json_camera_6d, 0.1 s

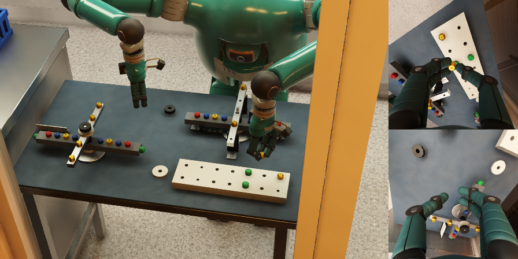R -160 -89 1844, 4 74 67, 15 65 -74, 18, tips 0 -18 145, 12 17 146, -12 18 147. L 182 64 1706, 3 74 67, -67 52 -54, 8, tips 0 13 145, 12 -11 146, -12 -12 146. Base. Camera 1303, -4 -75 -66
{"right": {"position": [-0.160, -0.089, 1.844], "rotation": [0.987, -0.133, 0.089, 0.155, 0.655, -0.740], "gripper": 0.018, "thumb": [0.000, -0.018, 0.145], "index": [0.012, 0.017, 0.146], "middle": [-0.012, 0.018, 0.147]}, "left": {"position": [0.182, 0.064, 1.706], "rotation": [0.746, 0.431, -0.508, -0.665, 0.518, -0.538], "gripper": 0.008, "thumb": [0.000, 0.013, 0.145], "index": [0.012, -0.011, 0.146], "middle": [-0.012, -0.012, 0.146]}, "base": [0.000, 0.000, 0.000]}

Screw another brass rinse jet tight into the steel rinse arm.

{"right": {"position": [-0.160, -0.089, 1.844], "rotation": [0.987, -0.133, 0.089, 0.155, 0.654, -0.740], "gripper": 0.018, "thumb": [0.000, -0.017, 0.145], "index": [0.012, 0.017, 0.146], "middle": [-0.012, 0.017, 0.147]}, "left": {"position": [0.164, 0.046, 1.723], "rotation": [0.918, 0.247, -0.309, -0.395, 0.625, -0.674], "gripper": 0.000, "thumb": [0.000, 0.005, 0.141], "index": [0.012, -0.004, 0.143], "middle": [-0.012, -0.004, 0.143]}, "base": [0.000, 0.000, 0.000]}
